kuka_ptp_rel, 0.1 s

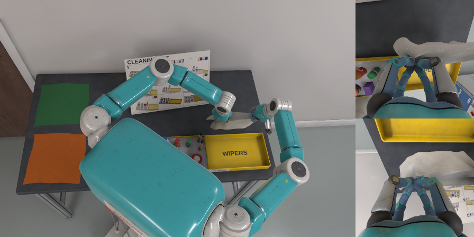R joints 71 33 -62 59 86 -69 -52, 614 -135 967, 16 33 -93, 1 94 33, 0, tips 0 -9 120, 6 0 118, 0 4 117, -6 0 119. L joints 91 17 -90 76 -99 72 76, 500 -11 965, 23 2 -97, 97 -8 23, 3, tips 0 9 120, 10 0 120, 0 -8 120, -5 0 119. Torso joints 521. Base. Camera -219 -175 2167, 43 23 -87, 59 -80 8

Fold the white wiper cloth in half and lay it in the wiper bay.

R: PTP_REL {A1 0.58, A2 -1.64, A3 0.09, A4 -2.76, A5 -0.13, A6 0.53, A7 -1.05}
L: PTP_REL {A1 -0.27, A2 0.46, A3 -0.26, A4 -0.58, A5 -0.47, A6 -0.49, A7 -0.76}
L: GRIP(0.0)
